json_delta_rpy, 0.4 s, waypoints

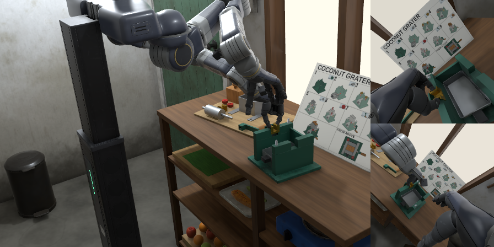R 304 -333 308, -1 1 -100, 98 21 0, 96, tips 15 -12 123, 21 106 124, 4 106 125, -13 107 122, -28 104 102. L 466 -177 141, 0 -3 -100, -99 10 0, 10, tips 16 -29 124, 15 -63 125, 7 -45 63, -10 -42 56, -22 -41 51. Base. Camera -471 -1397 870, 40 82 -42, 87 -47 -10

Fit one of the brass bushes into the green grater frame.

{"right": {"position": {"x": -0.1, "y": 0.0, "z": 0.0}}, "left": {"position": {"x": -0.4, "y": -0.3, "z": -0.4}, "grip": 0.09, "thumb": {"thumb_x": -0.5, "thumb_y": 1.0, "thumb_z": 0.0}, "index": {"index_x": 0.0, "index_y": -0.1, "index_z": 0.0}, "middle": {"middle_x": -0.1, "middle_y": 0.5, "middle_z": 0.7}, "ring": {"ring_x": 0.2, "ring_y": 0.2, "ring_z": 0.2}, "little": {"little_x": 0.4, "little_y": 0.0, "little_z": -0.2}}}
